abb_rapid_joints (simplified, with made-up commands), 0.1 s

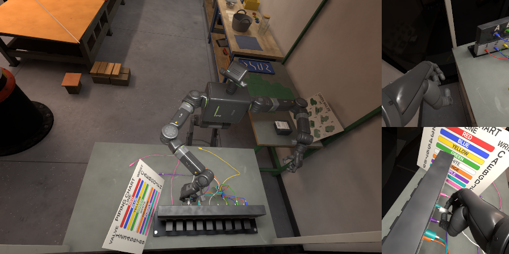R joints 92 31 -97 77 65 -92 148, 607 -240 994, 35 21 -92, -6 -97 -24, 2, tips 18 33 107, 18 57 109, 7 45 62, -10 43 56, -22 42 51. L joints 92 98 -89 117 87 -51 38, 400 405 1054, 6 -35 -93, -98 -18 0, 15, tips 17 -26 106, 17 -67 108, 7 -44 74, -10 -41 66, -22 -40 59. Torso joints 338. Base. Camera 818 -396 2057, -56 14 -81, 3 99 15
T_ROB_R: MoveAbsJ [92.2,31.5,-97.2,76.6,64.9,-91.8,148.0], v10, fine, tool0;
T_ROB_R: g_MoveTo 2.5;
T_ROB_R: Set_thumb [18.3,33.5,106.8];
T_ROB_R: Set_index [18.4,56.6,108.8];
T_ROB_R: Set_middle [6.7,45.3,62.4];
T_ROB_R: Set_ring [-10.2,42.8,55.6];
T_ROB_R: Set_little [-22.1,42.2,50.9];
T_ROB_L: MoveAbsJ [91.9,97.5,-88.5,117.2,87.2,-50.9,38.3], v10, fine, tool0;
T_ROB_L: g_MoveTo 14.6;
T_ROB_L: Set_thumb [16.9,-26.0,106.5];
T_ROB_L: Set_index [17.2,-67.4,107.8];
T_ROB_L: Set_middle [6.5,-43.8,74.1];
T_ROB_L: Set_ring [-9.8,-40.6,65.7];
T_ROB_L: Set_little [-21.8,-39.6,59.1];
Set_torso [338.5];
Set_base [0.0,0.0,0.0];

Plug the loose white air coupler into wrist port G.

T_ROB_R: MoveAbsJ [92.1,30.6,-97.1,74.5,64.8,-91.3,146.9], v100, fine, tool0;
T_ROB_R: g_MoveTo 0.3;
T_ROB_R: Set_thumb [19.3,42.0,103.1];
T_ROB_R: Set_index [20.6,48.4,104.3];
T_ROB_R: Set_middle [6.7,45.4,62.3];
T_ROB_R: Set_ring [-10.7,42.5,55.7];
T_ROB_R: Set_little [-21.7,42.2,51.0];
T_ROB_L: g_MoveTo 15.0;
T_ROB_L: Set_thumb [16.9,-25.9,106.5];
T_ROB_L: Set_index [17.0,-67.3,107.8];
T_ROB_L: Set_middle [6.5,-44.0,73.6];
T_ROB_L: Set_ring [-9.8,-40.6,65.9];
T_ROB_L: Set_little [-21.6,-39.6,59.1];
Set_base [0.1,0.1,0.0];
